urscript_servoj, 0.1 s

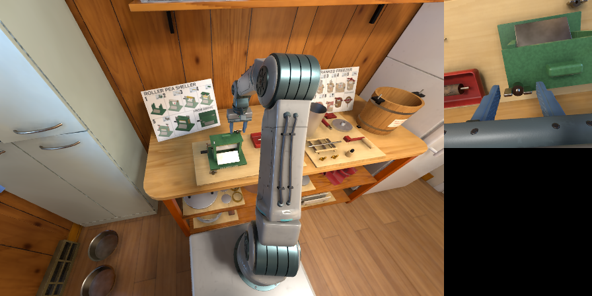R joints 14 30 10 96 -6 54 1, 584 -63 175, 1 0 -100, 5 100 0, 54. Torso joints 491. Base. Camera 1 135 721, 66 -13 -74, -20 -98 0
servoj([0.2453, 0.5207, 0.1685, 1.6821, -0.1015, 0.9394, 0.0148])
rq_move(130)
set_torso([0.491])
set_base([0.000, 0.000, 0.0000])

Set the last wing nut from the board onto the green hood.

servoj([0.2456, 0.4983, 0.1715, 1.6712, -0.0968, 0.9720, 0.0123])
